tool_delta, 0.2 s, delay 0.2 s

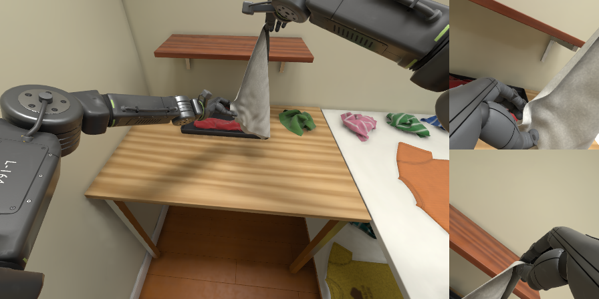R 112 126 568, -2 83 55, 9 -55 83, 0, tips 15 45 100, 15 52 107, 4 40 102, -11 41 102, -24 43 92. L 34 377 565, 89 46 3, 3 0 -100, 21, tips 13 -25 103, 18 -56 105, 4 -61 105, -11 -59 102, -23 -61 92. Base. Head 6 45. Camera 1452, 0 71 71, 100 0 0

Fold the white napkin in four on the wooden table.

R500500500t501515491i501478491m500500500r500500500l500500500 L500500500500500500495t500502501i500500500m500504500r500503500l500502500 B500500500 E500501
